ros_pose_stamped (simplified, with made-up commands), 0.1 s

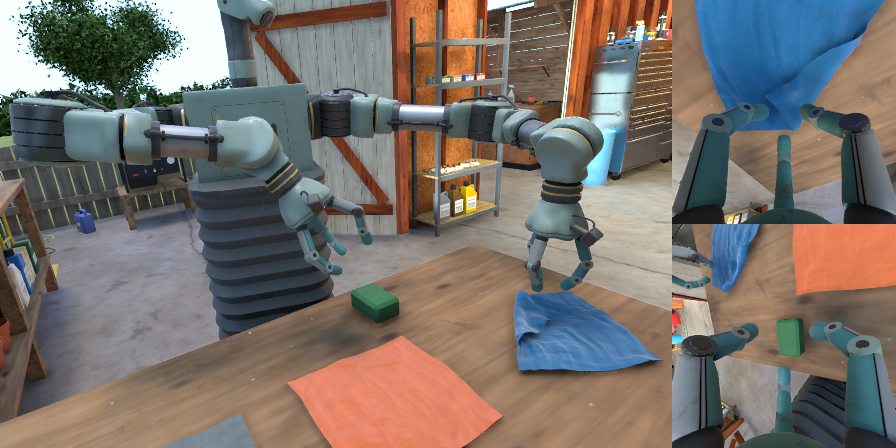R 428 132 156, 15 56 -81, -32 -75 -58, 67, tips 0 -41 146, 36 21 147, -36 21 147. L 509 480 74, -1 -4 -100, 35 -93 4, 41, tips 0 29 147, 25 -14 147, -25 -14 147. Camera 1052 -10 428, -93 19 -33, 22 97 -8
right_pose: {position: {x: 0.4284, y: 0.1318, z: 0.1559}, orientation: {x: -0.936, y: 0.178, z: -0.024, w: 0.304}}
right_gripper: {position: 0.0669}
right_thumb: {thumb_x: 0.0000, thumb_y: -0.0412, thumb_z: 0.1462}
right_index: {index_x: 0.0358, index_y: 0.0206, index_z: 0.1468}
right_middle: {middle_x: -0.0362, middle_y: 0.0210, middle_z: 0.1469}
left_pose: {position: {x: 0.5088, y: 0.4799, z: 0.0742}, orientation: {x: 0.984, y: 0.179, z: -0.008, w: 0.021}}
left_gripper: {position: 0.0415}
left_thumb: {thumb_x: 0.0000, thumb_y: 0.0291, thumb_z: 0.1469}
left_index: {index_x: 0.0247, index_y: -0.0145, index_z: 0.1466}
left_middle: {middle_x: -0.0247, middle_y: -0.0141, middle_z: 0.1467}

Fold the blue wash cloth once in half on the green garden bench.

right_pose: {position: {x: 0.4265, y: 0.1378, z: 0.1434}, orientation: {x: -0.946, y: 0.090, z: -0.024, w: 0.310}}
right_gripper: {position: 0.0668}
right_thumb: {thumb_x: 0.0000, thumb_y: -0.0412, thumb_z: 0.1463}
right_index: {index_x: 0.0361, index_y: 0.0206, index_z: 0.1460}
right_middle: {middle_x: -0.0361, middle_y: 0.0210, middle_z: 0.1469}
left_pose: {position: {x: 0.5083, y: 0.4827, z: 0.0677}, orientation: {x: 0.985, y: 0.175, z: -0.002, w: 0.004}}
left_gripper: {position: 0.0417}
left_index: {index_x: 0.0251, index_y: -0.0143, index_z: 0.1464}
left_middle: {middle_x: -0.0255, middle_y: -0.0143, middle_z: 0.1469}
